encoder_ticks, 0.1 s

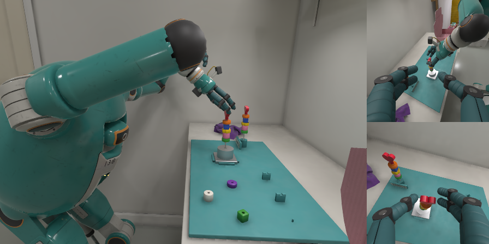R joints 138 29 -79 103 -114 91 -6, 512 120 211, 71 8 -70, 29 -94 19, 37, tips 0 -28 145, 12 27 146, -12 26 146. L joints 38 85 50 119 -58 84 -106, 396 279 364, 51 -68 -52, -86 -46 -23, 40, tips 0 29 146, 12 -28 147, -12 -28 147. Torso joints 369. Base. Camera 441 -626 362, -11 96 -27, 99 12 2
3622,2375,1148,3224,747,3083,1980,37,0,-28,145,12,27,146,-12,26,146,2477,3020,2616,3397,1386,3009,837,40,0,29,146,12,-28,147,-12,-28,147,369,0,0,2048

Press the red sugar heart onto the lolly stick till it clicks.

3618,2373,1144,3224,741,3081,1984,30,0,-24,145,12,23,146,-12,23,146,2477,3020,2616,3397,1386,3009,837,40,0,29,145,12,-28,147,-12,-28,147,369,0,0,2048
